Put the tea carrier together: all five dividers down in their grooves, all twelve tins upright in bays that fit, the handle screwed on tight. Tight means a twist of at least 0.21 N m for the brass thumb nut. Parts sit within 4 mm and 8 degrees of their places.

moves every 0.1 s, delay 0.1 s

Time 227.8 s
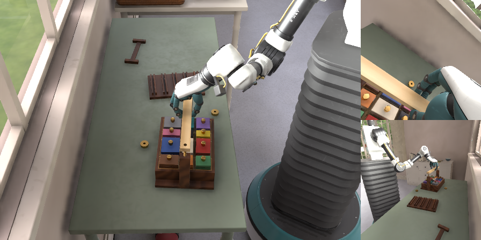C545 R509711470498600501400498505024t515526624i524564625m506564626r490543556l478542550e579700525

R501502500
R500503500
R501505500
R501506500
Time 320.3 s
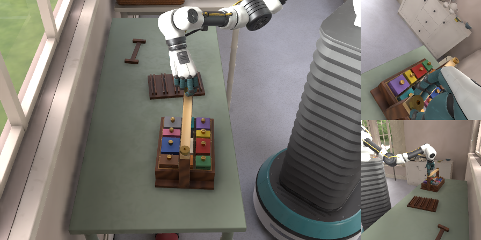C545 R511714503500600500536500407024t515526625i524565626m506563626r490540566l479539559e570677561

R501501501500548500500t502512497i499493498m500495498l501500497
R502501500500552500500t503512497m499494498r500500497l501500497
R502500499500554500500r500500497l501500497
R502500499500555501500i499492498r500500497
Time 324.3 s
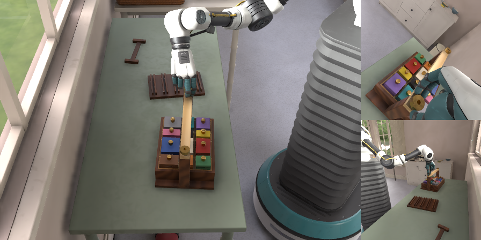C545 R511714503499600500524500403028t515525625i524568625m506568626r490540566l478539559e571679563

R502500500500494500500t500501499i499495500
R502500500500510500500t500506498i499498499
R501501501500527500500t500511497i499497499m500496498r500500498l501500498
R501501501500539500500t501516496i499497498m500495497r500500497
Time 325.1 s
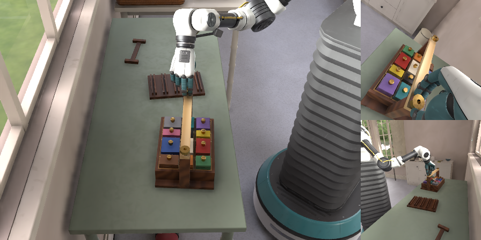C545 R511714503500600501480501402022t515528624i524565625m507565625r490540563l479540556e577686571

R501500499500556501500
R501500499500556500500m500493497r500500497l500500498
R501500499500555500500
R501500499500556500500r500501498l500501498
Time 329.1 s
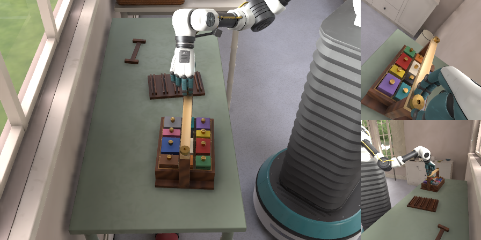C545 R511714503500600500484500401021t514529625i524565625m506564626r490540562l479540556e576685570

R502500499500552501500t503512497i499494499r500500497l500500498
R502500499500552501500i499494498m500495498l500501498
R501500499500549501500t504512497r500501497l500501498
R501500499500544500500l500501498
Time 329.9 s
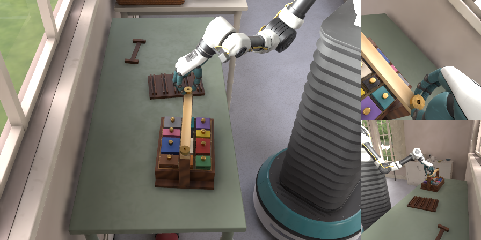C545 R511714503500600500403500477021t514529625i523565625m506563625r490541557l478541551e594697555

Rr500502499
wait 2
Rt502506498i500497499m500498499r500499500
R501500499500498500500t501500500i500499500m500499500
R501500499500493500500t500498500i500502500m500502500
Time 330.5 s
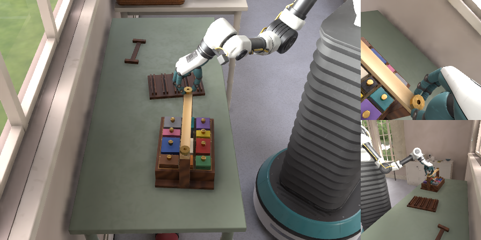C545 R511714503500600500402500482021t514528625i524565625m506563625r490543556l478542551e594697553

R501500499500487500500t500496500i500505500m500504500
R501500499500484500500t501495500i500506500m500507500r500499502l500499501
R501500500500485500500t502502500i500496500m501500500r500498510l501497508
R501500500500490500500t501503500i500495500m501500500
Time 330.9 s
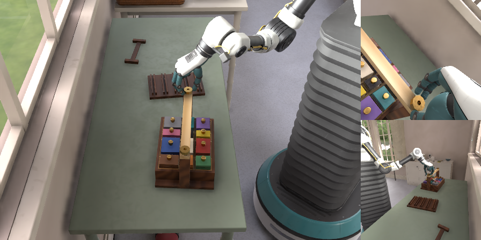C545 R511714503500600500405500469030t514524625i524569625m506567625r490542556l478542551e593697557

Rt501503500m500499500
R502501500500500500500i500495500m500501500l500500502
R502501500500502500500i500495500
Rt500502500i500499500m500499500
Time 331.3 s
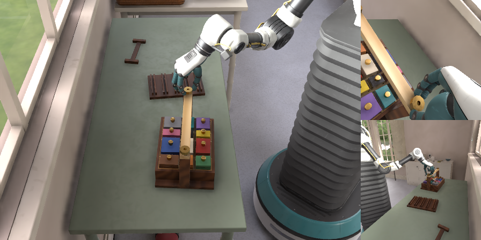C545 R511714503500600500408500461026t515525625i524564625m506567626r490540566l479539559e592696559

R501501500500503500500t501510497i499497498m500495498r500500499l500500499
R501500500500508500500t501515496i499494498m500493498r500500497l501500497
R501500500500515500500i499494498
R501500500500522501500t501514496i499493498m499494498r500500497l501501497
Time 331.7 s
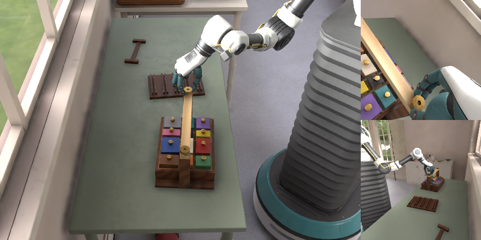C545 R511714503500600500406500466022t515528624i524563625m507565625r490540565l479539558e592697558

R501500500501526501500t502517495i498492497m499493497r500500497l501501497
R501500500501528500500t502520494i498491497m499492497
R501499500500528500500r500500497l500500498
R501499500500528500500l500500498
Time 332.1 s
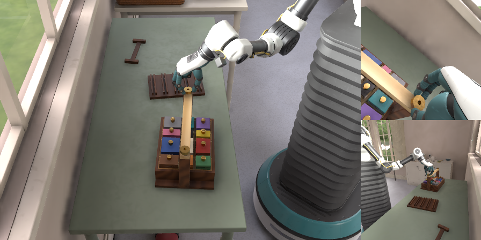C545 R511715503500600500400500498021t515528624i524563625m506565625r490540561l480540554e595696549

R501499500500528500500r500501497l500500498
R501499500501528500500
R501500500501528500500
R501499500500528500500t503519494r499501499l500501499
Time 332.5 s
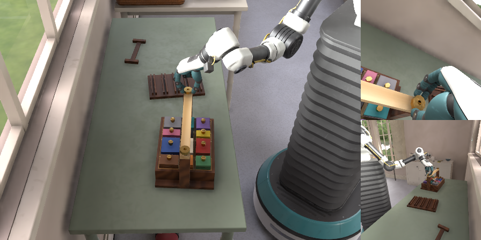C545 R511715503500600500406500535020t514529624i524563625m506565625r490541558l479540552e595693540

R501499500500528501500
R501499501500528501500
R502499500500528500500m500492497r500501499l500501499
R502499500500528500500
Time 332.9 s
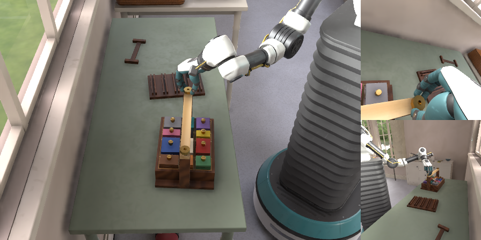C545 R511715503499600500426500567020t514529624i524563625m506565625r490541557l479541551e593687533

R501499500500527500500
R502499500500518500500
hold
hold
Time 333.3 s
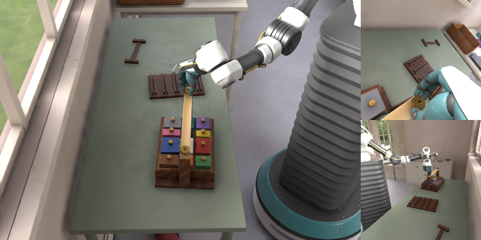C545 R511715503500600500453500588020t514529624i524563625m506565625r490542556l478542551e588680527

hold
R502499500500499500500t501509498i499495499m500496499
R502500500500498500500t499500500i500499500m500499500
R502500500500492500500t500498500i500502500m500502500
R501500500500484500500t500496500i500504500m500504500
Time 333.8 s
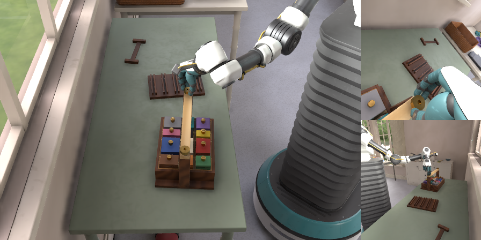C545 R511714503500600500453500588022t515528624i524564625m506565625r490542556l478542551e588680526

R501500500500473500500t500496500m500504500
R501501500500465500500m500502500
R502501501500468500500i500503500m500501500r500500503l500499504
R502500501500476500500t500506500i500495500m501495500r500498510l501497509
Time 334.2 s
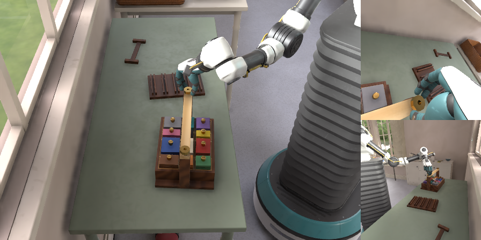C545 R511714503500600500427500569030t515524624i524567625m506570625r490542556l478542551e592687532

R501500500500488500500t500506500
Rm500495500
Rt501500500i500499500m500495500
R501501500500502501500t501506499i499496499m500497499
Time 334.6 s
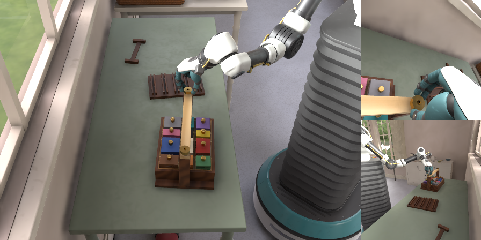C545 R511714503500600500414500551024t514527625i524565626m506565626r490540566l479539559e594690536

Rt502517495i498490497m500493497r500500498l500501498
R502501500500503500500t503528490i498486495m499489494r500500497l501500497
R502500500500508500500t503522493i499489496m499492496l501500497
R501500500500515500500t503520494r500500497l501500497
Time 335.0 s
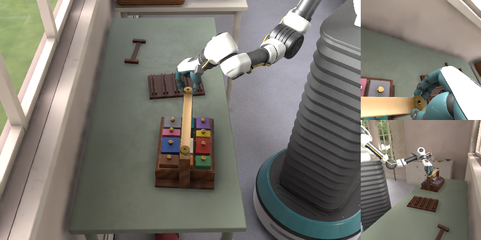C545 R511714503500600500415500553021t514528624i524563625m506564625r490540564l479539558e594690536

R501500500500518500500i498490497m500493497r500500497
R501500500500519500500l500500498
R501500500500519500500r500500497l500500498
R501500500500520500500
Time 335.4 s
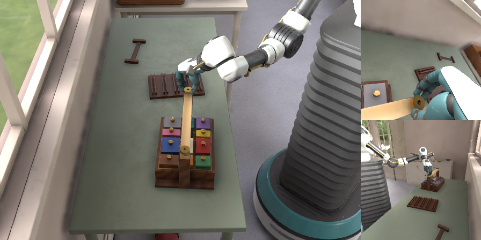C545 R511714503500600500429500570020t513529624i524563625m506564625r490540561l479539555e592686532

R501500500500520500500t505521493i498489496m500492497r500501497l500501498
R501500500500518501500t505522492i498488496m500491496l500501498
R501500500500512501500t505524492r500501498
Rt506525491i498487496m499490496r500501499l500501499
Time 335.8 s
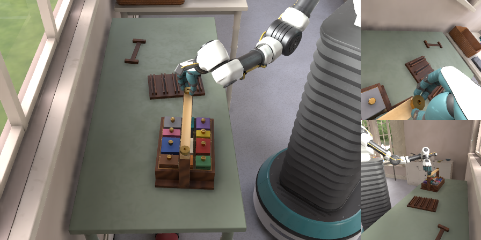C545 R511714503500600500450500586020t513529624i524563625m506564625r490541558l479540552e589681527

Rt506527490i497485495m499488495
Rr499501499l500501499
Rr499501499l500501499
Rt503514496i499492498m500494498
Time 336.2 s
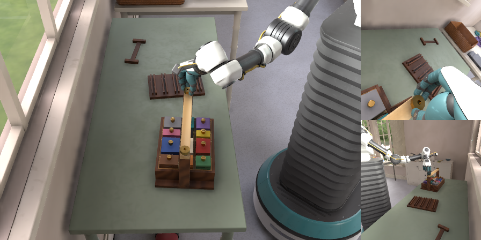C545 R511714503500600500454500589020t513529624i524564625m506563624r490542557l478541551e588680526

R501500500500499500500t500501500i501500500m500500501r501499501l500499501
R501500500500495500500t500498500i501502500m500502500r501499501l500499501
R501500500500489500500t500496500i500504500m500504500
R502501500500479500500t501496500i500506500m500506500r500500502l501500502
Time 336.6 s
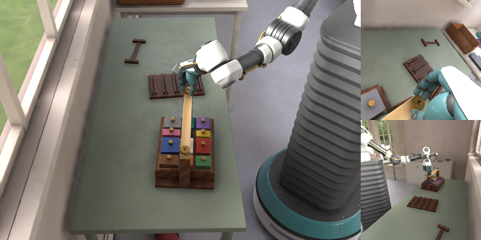C545 R511714503500600500450500587024t513527624i525565626m506565625r491541557l478541552e588680527

R502501500500468500500t501496500i499505500m501506500r500498503l501499504
R502500501500465500500t501498500m501503500r500499505l500499503
R502500501500471500500l501498503
R501500500500482500500t501506500i500494500m500495500r499501506l500499505
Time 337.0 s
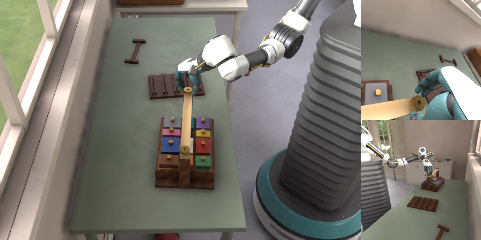C545 R511714503500600500420500560033t514523624i524571626m506571625r491540561l478540555e593688533

Rt501505500i500494500
Ri500494500m500495500
R501500500500501500500t500499500i500494500m500495500
R502500500500502500500i500494500m500495500
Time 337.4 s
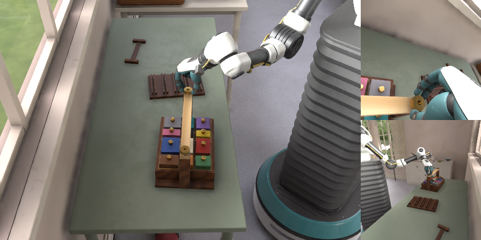C545 R511714503500600500414500551025t515526624i524565626m506566625r490540566l478539560e594690536

Rt500501500i500499500m500499500
R502501500500506500500t501512498i499495498m500496498r500500499l501501499
R502501500500512500500t502523494i498490496m499491496r500500497l501500497
R502500500500517501500t503528490i497486494m499487494
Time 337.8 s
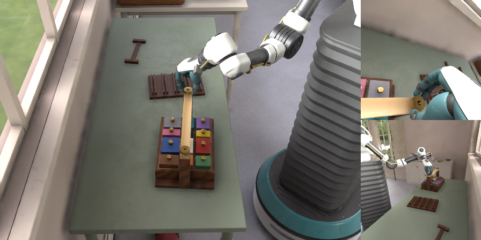C545 R511714503500600500417500556022t515527624i524562626m507564625r490540566l479539559e594690536

R502500500500519501500r500500497l501500497
R502500501500519500500t503527490i498484495m499485494r500500497l501501497
R502499501500520500500i498484495
R502500501500520500500r500500497l500500498
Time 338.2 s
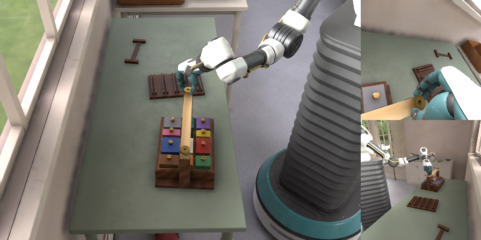C545 R511714503500600500434500575019t515529624i524562625m506564625r490540562l479540555e592686531

R502500500500519500500r500501497l500500498
R502500500500515500500
Rm500486494r500501497l500501498
R503500500500503500500
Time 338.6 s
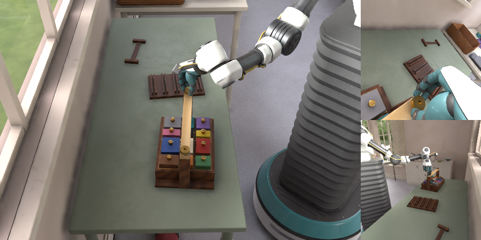C545 R511714503499600500453500588019t514529624i524561626m505563625r490541559l479540553e588680527

hold
R502500500r500501499l500501499
Rt502521493i498489496m500489495
R502500500500499500500t501507498i499496499m500496499
R502500500500497500500t500499500i500501500m500501500r500499500l500499501
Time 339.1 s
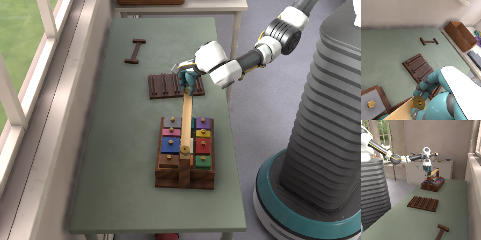C545 R511714503500600500454500589020t514528624i524562626m506564625r490542557l478541551e588680526

R502500500500492500500t500497500i500503500m500503500
R502500500500484500500t500496500i500505500m500505500
R502500500500473500500t500494500i499508500m500506500r500499504l501499502
R501500500500465500500t500497500i499507499m500504500l501499505
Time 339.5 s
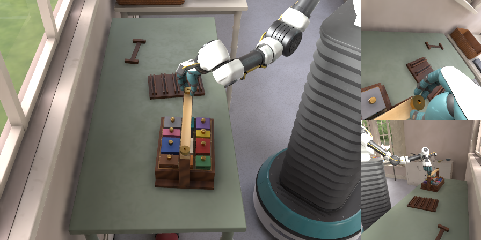C545 R511714503500600500441500581028t515525624i524566626m506568625r490541557l478540552e590682528

R501500501500467500500t500499500i500503500r499501505
R501500501500476500500t500506500i500494500m500495500r500500506l500500506
R501501500500488500500i500495500
Rt500505500i500494500m500495500l500500502
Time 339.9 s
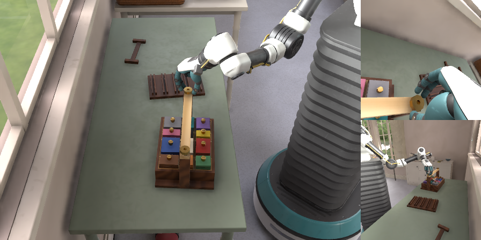C545 R511714503500600500416500555032t515523624i524570626m506570625r490541563l479539557e594690536

Rt500504500i500494500m500494500r500500501
R501500500499502501500t500499500m500499500
Rt501505499i499497499m500497499
R502500500500503500500t502517495i498493497m500493496r500500498l501500498
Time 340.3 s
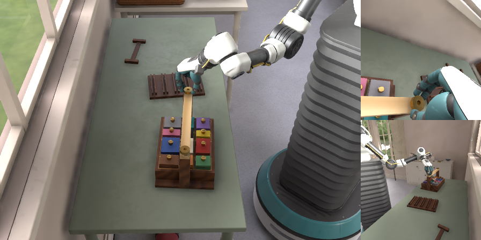C545 R511714503500600500415500552023t514527625i524564626m506565626r490540566l478539560e594691536

R502500500500508500500t503526492i498490496m500489495r500500497
R502500500500515500500t502520494i499491497m500491496l501500497
R501499500500519500500r500500497
R501499500500520500500t503519494i498491497r500500497l500500498
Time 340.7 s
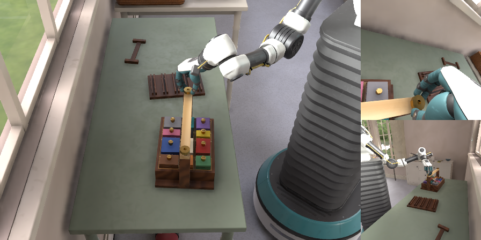C545 R511715503500600500422500563020t514529624i524564625m506564625r490540563l479539557e594689534

R501500500500519500500m499490496r500500497l500500498
R501500500500519500500t504520493i498490497r500500497l500500498
R501499500500519500500t504521493l500501498
R501499500500518500500r500501497l500501498
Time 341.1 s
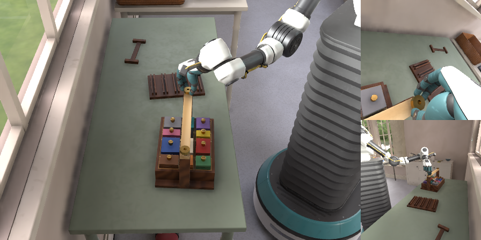C545 R511715503500600500442500581020t514529624i524564625m505564625r490540559l479539554e590684529

R501499500500512500500t503522493l500501498
Rt503522492i498489496m500489495l500501498
Rt504524492i498488496r499501499
Rt504524491m500488495l500501499
